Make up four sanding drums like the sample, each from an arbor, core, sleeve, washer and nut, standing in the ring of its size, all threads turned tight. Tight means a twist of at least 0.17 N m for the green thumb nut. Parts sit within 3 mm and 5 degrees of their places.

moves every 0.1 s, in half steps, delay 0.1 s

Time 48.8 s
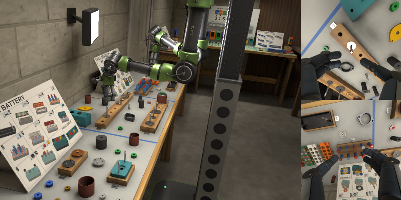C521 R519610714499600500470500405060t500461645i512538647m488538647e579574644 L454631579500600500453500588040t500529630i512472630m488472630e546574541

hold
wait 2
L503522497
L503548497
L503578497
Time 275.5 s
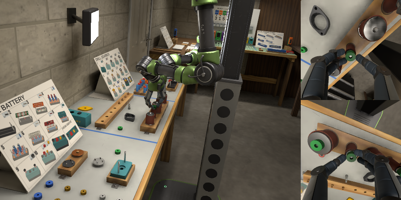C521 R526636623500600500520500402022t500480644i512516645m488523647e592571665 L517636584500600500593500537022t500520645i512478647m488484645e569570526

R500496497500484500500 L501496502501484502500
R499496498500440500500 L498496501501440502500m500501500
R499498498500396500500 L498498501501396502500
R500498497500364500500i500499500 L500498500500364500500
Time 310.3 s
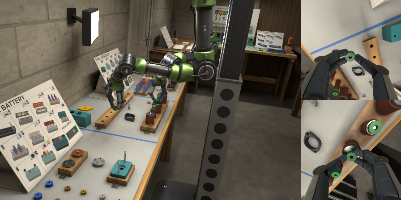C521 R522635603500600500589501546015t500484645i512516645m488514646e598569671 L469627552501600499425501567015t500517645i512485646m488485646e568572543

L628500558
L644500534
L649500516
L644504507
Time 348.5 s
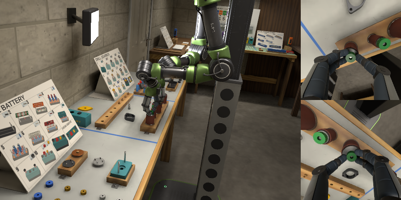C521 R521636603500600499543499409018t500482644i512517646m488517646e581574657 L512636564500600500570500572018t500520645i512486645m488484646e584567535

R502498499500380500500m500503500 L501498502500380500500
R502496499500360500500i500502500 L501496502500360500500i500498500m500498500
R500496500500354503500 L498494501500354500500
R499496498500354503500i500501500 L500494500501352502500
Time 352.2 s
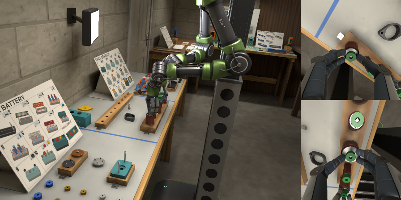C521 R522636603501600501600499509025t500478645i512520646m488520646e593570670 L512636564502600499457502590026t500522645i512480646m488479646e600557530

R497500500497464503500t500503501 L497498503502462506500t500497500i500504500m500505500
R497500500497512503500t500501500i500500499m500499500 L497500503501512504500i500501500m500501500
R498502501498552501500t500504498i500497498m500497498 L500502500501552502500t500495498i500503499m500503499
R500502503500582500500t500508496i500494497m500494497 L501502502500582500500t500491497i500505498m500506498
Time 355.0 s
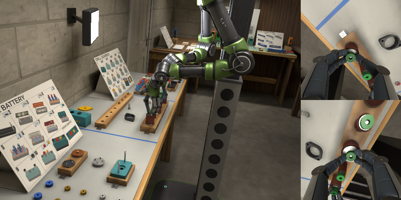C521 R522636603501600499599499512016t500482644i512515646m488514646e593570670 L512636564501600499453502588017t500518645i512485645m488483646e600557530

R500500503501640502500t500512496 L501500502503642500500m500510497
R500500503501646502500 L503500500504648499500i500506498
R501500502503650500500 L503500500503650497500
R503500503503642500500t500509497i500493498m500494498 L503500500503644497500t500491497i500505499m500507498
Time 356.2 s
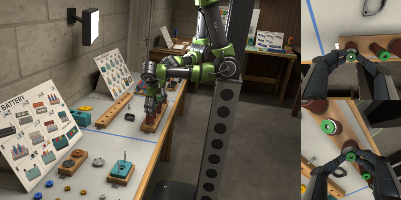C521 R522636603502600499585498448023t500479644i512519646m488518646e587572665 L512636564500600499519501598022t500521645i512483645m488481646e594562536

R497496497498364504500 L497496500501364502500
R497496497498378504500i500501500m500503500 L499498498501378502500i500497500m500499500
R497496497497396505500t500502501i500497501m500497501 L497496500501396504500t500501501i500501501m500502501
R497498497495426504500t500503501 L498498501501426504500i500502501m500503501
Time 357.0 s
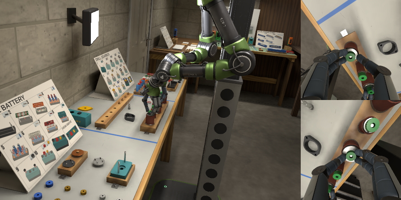C521 R522636603500600500592500539019t500480646i512517647m488516647e597569671 L512636564501600500430501572022t500522646i512484646m488482647e600555521

Rt500505498i500495498m500496498 Lt500486495i500510497m500510496
Rt500506498i500495498m500496498 Lt500493497i500505498m500507497
Ri500494498m500496499 Lt500493498m500508498
R500498500500506500500t500506498m500495499 L502500499500506500500
R498498501500530500500 L502500499500530500500
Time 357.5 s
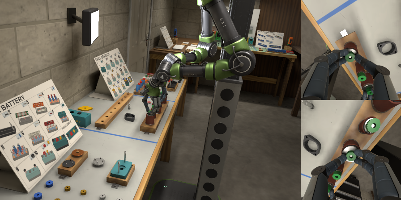C521 R522636603500600500592500540017t500482644i512516646m488514645e597569671 L512636564500600500430500571016t500518644i512486646m488483646e600555521

R498500501500558500500t500507498 L503500500500558500500
R498500501500584500500 L501500502500584500500
R498500501500608500500 L500502503501608502500t500490497i500505499
R500500503501626502500 L500502503503628500500t500489496i500506498m500508497
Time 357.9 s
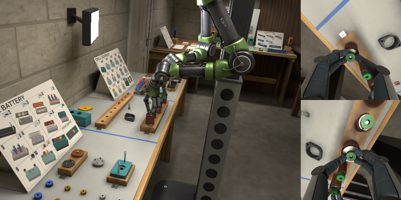C521 R522636603501600499598499518016t500482644i512516646m488514646e595570671 L512636564500600499447501585016t500518645i512486645m488484646e601556527

R500500503501640502500 L501502502503642500500t500488495i500508497m500509496
R500500503501646502500 L503500500503648497500
R501500502503650500500 L503500500502650499500
R501500502502644499500t500505499i500496499m500496499 L503500500500644497500t500491497i500506498m500507498
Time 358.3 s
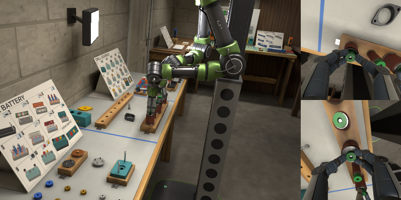C521 R522636603500600498588499452016t500482644i512516646m488514646e587572665 L512636564499600499514501599015t500517644i512486645m488484646e594562536

R501498502502606499500t500502500i500499500m500498500 L503500500500606497500t500497499i500502499m500502499
R501498502503556500500t500499500i500501500m500501500 L502500499500556497500t500501500i500499500m500499500
R500498500503484500500t500498500i500503500m500501500 L502500499500484497500t500502500i500498500m500498500
R500498500502422499500t500497500i500503500m500501499 L500498500500424497500t500503500i500497500m500497500
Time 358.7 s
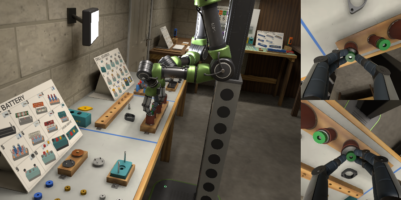C521 R522636603500600499543499410018t500481645i512516646m488516647e581574657 L512636564499600500569501573017t500519644i512485645m488483646e584566535

R500498500500380500500m500501499 L501498502499382498500
R500496500500360500500t500500499 L501496502500362500500
R500494500500352503500t500500501i500502500m500504500 L501496502501354502500
R500494500500352503500i500502500 L500494500501352502500t500499500i500498500m500498500
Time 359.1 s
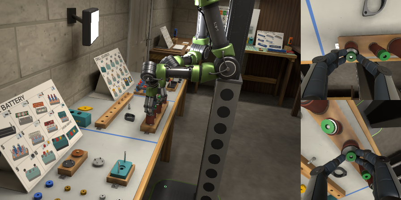C521 R522636603501600499580499440022t500479644i512519646m488517646e585573663 L512636564500600499528501596023t500522644i512482645m488481646e591564536

R499496498498364504500t500499501i500502501m500504501 L500496500501364502500t500500501i500497501
R497496497498378504500t500499500i500502501 L500496500501378502500t500501501i500497501
R497496497498396504500t500504500i500497501m500497501 L497496500501396504500t500498501i500502501m500503501
R497498497497426503500t500505500i500495500m500496500 L496498501501426504500t500501500i500504500
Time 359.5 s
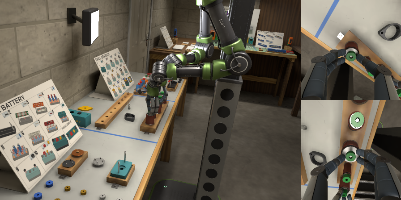C521 R522636603502600501600498509026t500478645i512521647m488521646e593570670 L513636564502600499456502590025t500522645i512480646m488479646e600557530

R497500500497464503500i500494500m500495500 L497500503501464504500m500504500
R497502500497512503500t500501499i500499499m500499499 L498502501501512504500t500498500i500501500m500501500
R498502501498552501500t500505497i500496498m500497498 L501502502501552502500t500493498i500503499m500503498
R500502503498582501500t500510496i500492497m500493497 L501502502501582502500t500488496i500506497m500507497
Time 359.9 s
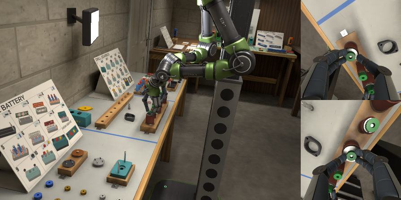C521 R521636603500600500594500533019t500481645i512517647m488517646e596569671 L512636564501600499435501576021t500521645i512483646m488482647e601555524

R500502503500608500500t500512495i500491497m500491497 L501500504501608502500t500499500i500501500m500502500
R500500503500626500500 L501500504503628500500t500495498i500503499m500505499
R500500500501640502500t500512496 L501500502503642500500t500490496i500507498m500509497
R500500500501648502500m500491497 L501500502502648499500t500488495i500509497m500509497
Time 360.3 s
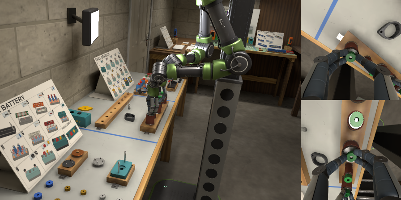C521 R522636603501600499599499488015t500483644i512515646m488516645e591571669 L512636564500600499476501597018t500519645i512485646m488484646e599559533

R500500500503650500500 L502500499502650499500
R500500500503644500500t500508497i500495498m500493498 L502498499500642497500t500492497i500507498m500505498
R500500500503608500500t500503499i500498499m500498499 L500498500502606496500t500498499i500503499m500502499
R500498500503556500500t500499500i500501500m500501500 L500498500500556497500t500501500i500500499m500499500
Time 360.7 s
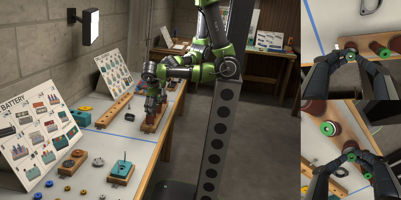C521 R522636604500600498556499417016t500483644i512515646m488516646e582573658 L513636564499600500558501581016t500518644i512484646m488486645e586566535

R499498498502484499500t500498500i500502500m500502500 L498498501500484497500t500502500i500499499m500497500
R500498500502424499500t500497500i500502500m500503500 L498498501499422498500t500502500m500496500
R500498500500382500500m500502500 L498498501500380500500i500499500
R503496500500362500500 L500496503500360500500t500501500
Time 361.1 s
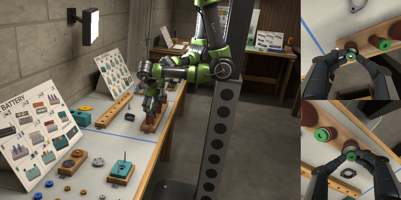C521 R521636603500600499561499421021t500480644i512518646m488519646e584573660 L512636564500600500553500585021t500521644i512483645m488483645e588565536

R502496499500354503500t500501500 L500496500501354502500
R502496499500352503500t500501500i500501500 L500496500501354502500
R499496498500364503500t500499500i500502500m500501500 L499496498501364502500t500500501i500497501m500497501
R499496498498378504500 L499496498501378502500i500496501
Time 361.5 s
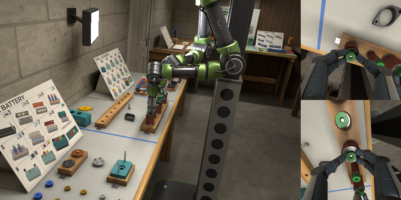C521 R522636603501600500597499474022t500480644i512518646m488519646e589571667 L512636564501600499489501599022t500522644i512482645m488482645e597560535

R497496497497396503500t500498501i500497501m500498501 L497496500501396504500t500499501i500502501m500501501
R499498498497426503500t500498501m500497501 L498498501501426504500t500497501m500503501
R499500498497462503500 L497500503501464504500t500496500i500504500
R497502500498512501500t500501500i500499500m500499500 L498502501501512502500t500499500i500501500m500499500
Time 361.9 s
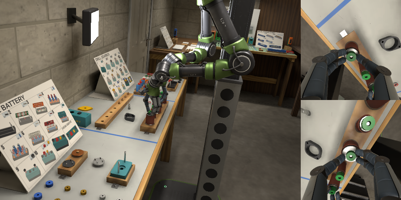C521 R522636603501600500594499533024t500478645i512518647m488519647e596569671 L512636564502600499436502577022t500521645i512482647m488482646e601555524

R498502501498552501500t500506498i500496498m500497498 L500504500501552502500t500496498i500503499m500502499
R498504501500582500500t500511497i500492497m500493498 L501502502501582502500t500492497i500505498m500506498
R498502501500608500500t500514495i500490496m500491497 L500502503501608502500t500490496i500506497m500507497
R498500501501628502500t500511496 L503500503501628502500t500490496i500506498m500506498
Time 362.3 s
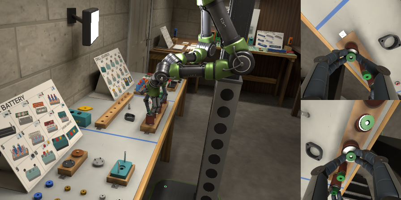C521 R522636603501600500598499519017t500481644i512515646m488516646e595569671 L512636564501600499448501585018t500519645i512485646m488484646e601556528

R500500500501642502500t500511496i500491497m500491497 L503500500503642500500t500489496i500506498m500507498
R500500500501648502500m500490497 L503498500503648500500m500506498
R500498497501650502500i500495499m500489496 L500498500502650499500i500508497
R497498497503644500500i500498500m500488496 L500500497500642497500m500504498
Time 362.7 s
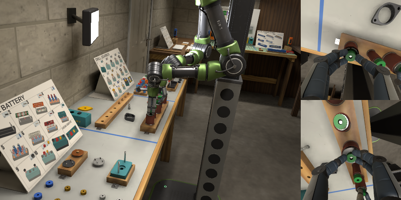C521 R522636604501600499588499452014t500483644i512511644m488517646e587572665 L513636564499600499514501599016t500518644i512484646m488486645e594562536

R496498495503608500500t500511496m500486495 L497500497500606497500t500491497i500511496
Ri500503501m500485495 L496500498502564496500t500490497i500515495m500503499
hold
Ri500501500m500484494
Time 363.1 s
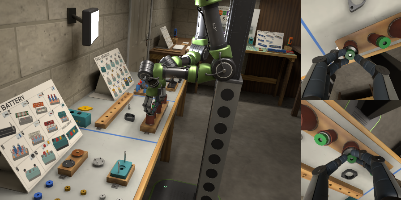C521 R523636604500600499543499410012t500484644i512508644m488518646e582574657 L514636564499600500569501573014t500516644i512482646m488489644e585566535

hold
hold
hold
Rt500505498m500491497 Lt500495498i500508498m500501500
Rt500501500i500501500m500499500 Lt500500499i500501500m500501500
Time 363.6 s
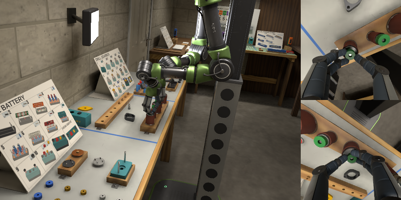C521 R523636604500600500539500408012t500484644i512508644m488518646e581574656 L513636564500600500572500569014t500516644i512482646m488489644e584567535

Rt500498500i500502500m500501500 Lt500502500i500499500m500498500
Rt500497500i500503500m500503500 Lt500503500i500497500m500497500
Rt500497500i500504500m500503500 Li500497500m500497500
Lt500502500
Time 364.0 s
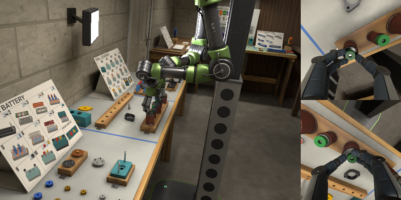C521 R523636604500600500539500408016t500481644i512509644m488520646e581574656 L513636564500600500572499569019t500519644i512480646m488486645e583567535

Rt500501500i500504501m500502500 Lt500501500i500498500m500499500
Rt500501500i500504501m500502500 Li500500501
L497498500i500501500
R493498495i500504501 Li500501500m500500499
R492496494500476500500 L496496501500476500500
R493496492498432501500m500499500 L496498501498432501500
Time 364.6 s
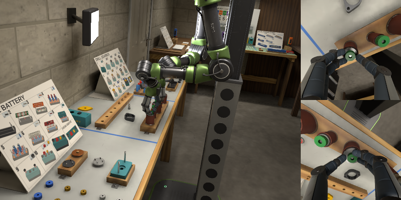C521 R522636604500600500539500408019t500481644i512512644m488523646e581574656 L513636564500600500572500569022t500520644i512479647m488485645e583567535

R493496492498388501500i500503501 L497498500500388500500
R495498494498360501500 L500498500500360500500
R497498497500348500500 L500498500500348500500m500501500
R500500497498344501500 L500500500500344500500t500499500
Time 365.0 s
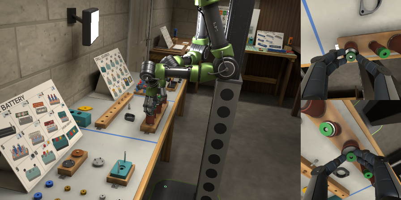C521 R522636603501600499575499434021t500480644i512515645m488522646e584573662 L512636564500600500535500594022t500521644i512479647m488484644e590564536

R502500499498368501500t500497501i500503501m500493500 L499500498498368501500t500502501i500505500m500495502
R499500498499412498500t500502500i500499500m500497499 L500500500496412501500
R497500500497456497500t500513495i500490497m500490497 Lt500502501i500505500
Rt500524489i500481493m500484493 L498500501496484501500i500505500m500498501
